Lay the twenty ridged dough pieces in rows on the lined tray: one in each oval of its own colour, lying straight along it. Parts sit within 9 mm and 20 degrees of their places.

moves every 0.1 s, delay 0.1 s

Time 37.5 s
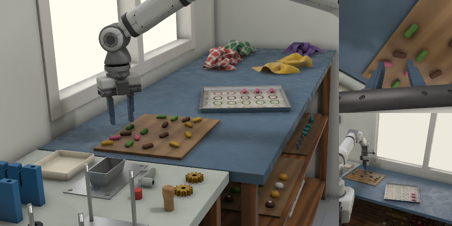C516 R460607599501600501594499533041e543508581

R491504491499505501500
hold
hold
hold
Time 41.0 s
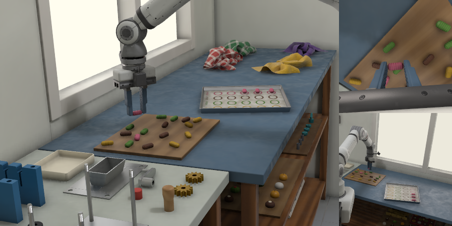C516 R473604616499600500588501548031e549499589

R538500544500487500500
R538500544500487500500
R538499544500488500500
R538500544501488499500
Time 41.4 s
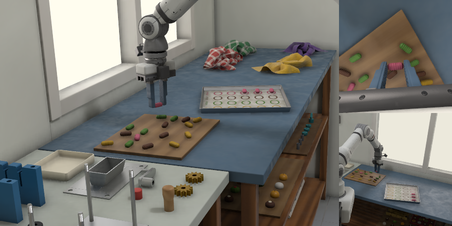C516 R488604634499600500578501563031e556493599

R538499544501487500500
R538500544500487500500
R538500544500488500500
R537500544500488499500
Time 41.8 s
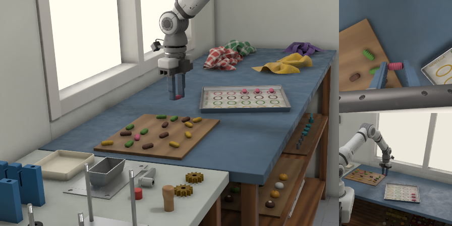C516 R503604652499600500565501576031e564491609

R537499544500487500500
R538499544500487500500
R538500544501488500500
R538500543501488500500
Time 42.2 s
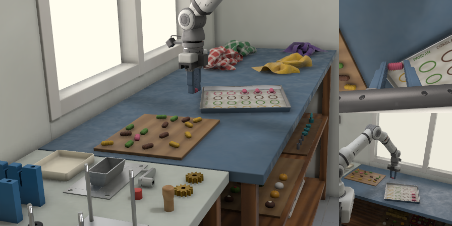C516 R517604670499600499551501586031e572491619

R538500543500487500500
R538500544500487500500
R538503544500487499500
R537506544501488499500
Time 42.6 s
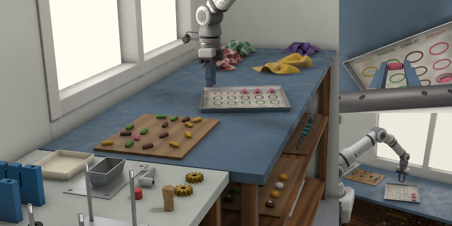C516 R532604688499600499535501594031e580493629

R535511541500488500500
R532514538500488500500
R525516529500489500500
R517515520501492500500
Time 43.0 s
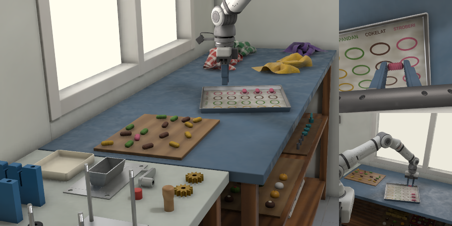C516 R546608706500600499518501598031e587501638

R508509509501495500500
R503504503
hold
hold
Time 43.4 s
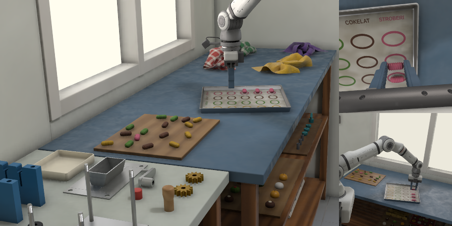C516 R550612711500600500510500599031e589506642

hold
R499505500
R499510500
R500513500
R500510500
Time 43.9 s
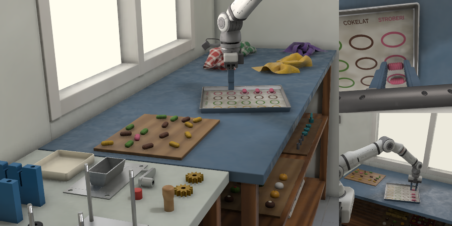C516 R550615711500600500510500599031e588507642

R500506499
R500503499500500500510
hold
hold
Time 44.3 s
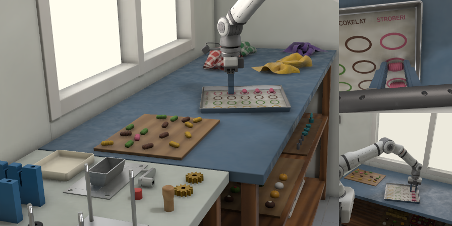C516 R550617711500600500510500599031e588509643

hold
hold
hold
R500488500
R499477499
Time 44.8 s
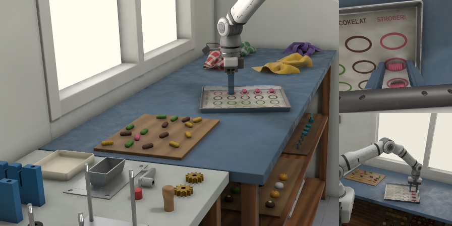C516 R550618711500600500510500599041e588509643

R493471490
R485475479
R475480466
R470486458500499500500
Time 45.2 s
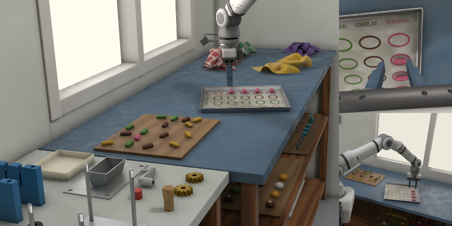C516 R547608707500600500510500599041e587501639

R466492452
R465497451500499500500
R465499451499499500500
R466499452
